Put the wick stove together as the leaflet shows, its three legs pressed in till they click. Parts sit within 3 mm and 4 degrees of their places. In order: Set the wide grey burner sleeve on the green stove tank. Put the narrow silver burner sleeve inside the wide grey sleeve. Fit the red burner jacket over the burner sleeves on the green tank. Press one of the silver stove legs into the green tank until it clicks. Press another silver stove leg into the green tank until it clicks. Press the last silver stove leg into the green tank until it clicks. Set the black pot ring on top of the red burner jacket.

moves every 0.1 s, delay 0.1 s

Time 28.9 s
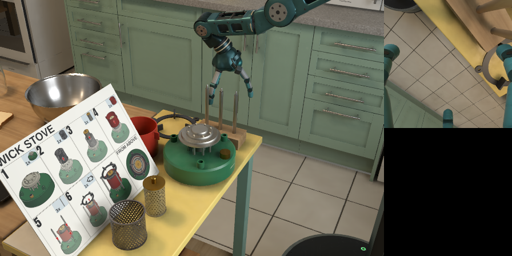C532 R528674586500600500402500519148t500416653i573542653m427542653e564593558

hold
R499498502500495500500t500506500i495497500m505497500
R497495505500487500500t500512500i490494500m510494500
R494490508500477500500i490494500m510494500
R492486511500467500500t500509500i491495500m509495500
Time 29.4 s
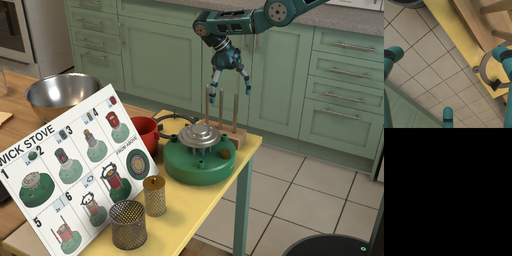C532 R527671588500600500400500499131t500426653i564537653m436537653e564593557

R492483512500460500500t500506500i497498500m503498500
R494480512501458500500t500505500i497498500m503498500
R496477511501457500500t500498500i499499500m501499500
R497475510500456500500t500505502i484491501m516491501
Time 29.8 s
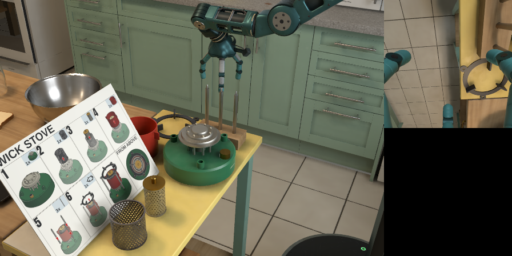C532 R524662593500600500420500440120t500432653i560534653m440534653e568600552

R498473510500454500500t500499500i499499500m501499500
R498473511500454500500t500504500i496498500m504498500
R498474511501455500500t500500499i506503499m494503499
R498475510501458500500t500501499
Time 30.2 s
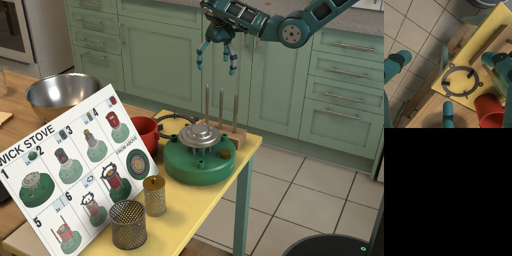C532 R522650598500600500477500403111t500434653i555532653m445532653e575607550

R498480508500466500500
R498486505500476500500
R500492503500487500500
R500497501500495500500
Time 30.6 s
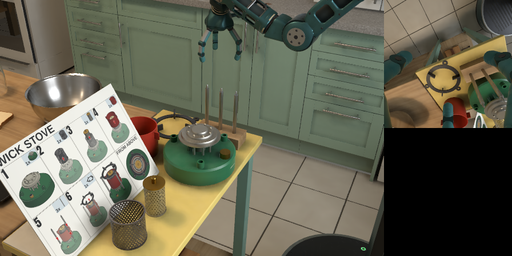C532 R522644601500600500515500401115t500434652i557533653m443533653e577608551

hold
hold
B500500501
B501500505
B502500514
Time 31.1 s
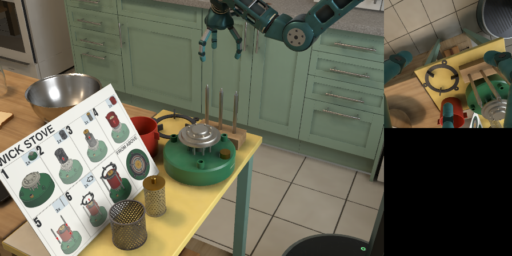C532 R521644600500600500516500401116t500434652i557533653m443533653e577609551

B503500524
B504500534
R498500499 B506500542
B507500550
